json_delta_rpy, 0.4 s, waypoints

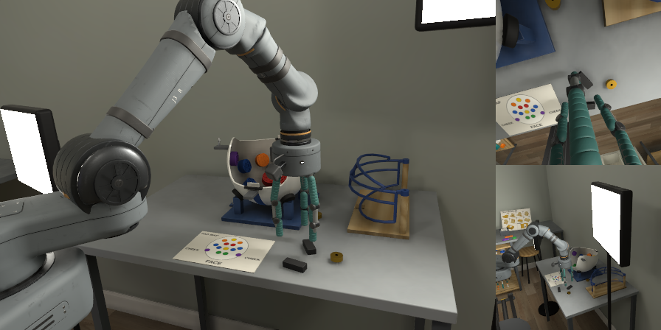R 535 -282 56, 0 0 -100, 46 -89 0, 72. Base. Camera -196 -488 437, 88 38 -29, 38 -92 -7

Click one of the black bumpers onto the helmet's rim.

{"arm": {"position": {"x": -0.8, "y": -0.4, "z": -39.1}, "rotation": {"roll": 0.1, "pitch": 0.1, "yaw": 0.1}}}
